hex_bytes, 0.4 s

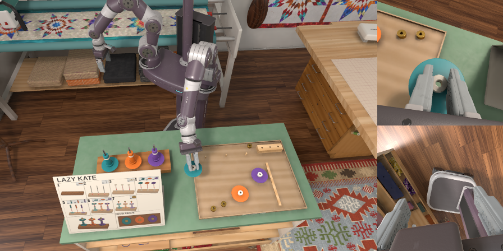R -480 990 1184, 0 100 0, 13 0 99, 94. L 48 1011 512, 17 71 -68, -97 -1 -24, 22. Base. Camera 2021, 2 80 59, 100 -2 0

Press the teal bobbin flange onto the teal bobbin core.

8057FF80380080080000079EC7860E6F080E92BFFF800800800
